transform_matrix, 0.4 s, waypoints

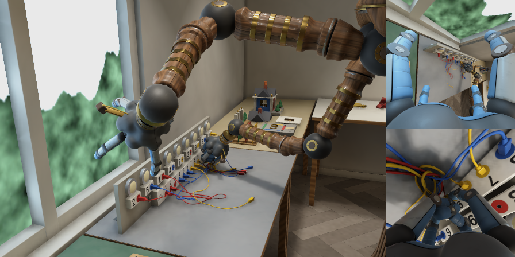R 821 -366 39, 66 -10 -74, 73 -11 67, 0, tips 0 18 150, 8 -1 174, 0 -24 110, -18 0 179. L 704 455 439, 61 -61 -51, 56 -13 82, 195, tips 0 110 179, 110 0 179, 0 -110 179, -110 0 179. Base. Camera 186 1276 747, 37 -88 -29, -93 -38 -3
right matrix: 0.154 0.732 0.664 0.821 0.988 -0.114 -0.104 -0.366 -0.001 0.672 -0.740 0.039; gripper: 0.000; thumb: 0.000 0.018 0.150; index: 0.008 -0.001 0.174; middle: 0.000 -0.024 0.110; ring: -0.018 0.000 0.179
left matrix: 0.564 0.559 0.608 0.704 0.783 -0.128 -0.609 0.455 -0.263 0.819 -0.510 0.439; gripper: 0.195; thumb: 0.000 0.110 0.179; index: 0.110 0.000 0.179; middle: 0.000 -0.110 0.179; ring: -0.110 0.000 0.179
base: 0.000 0.000 0.000

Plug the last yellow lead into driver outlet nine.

right matrix: 0.154 0.731 0.665 0.829 0.988 -0.113 -0.104 -0.366 -0.001 0.673 -0.739 0.039; thumb: 0.000 0.022 0.147; index: -0.009 0.001 0.163; middle: 0.000 -0.026 0.114; ring: 0.000 0.000 0.168
left matrix: 0.564 0.560 0.608 0.704 0.783 -0.127 -0.609 0.455 -0.263 0.819 -0.510 0.439
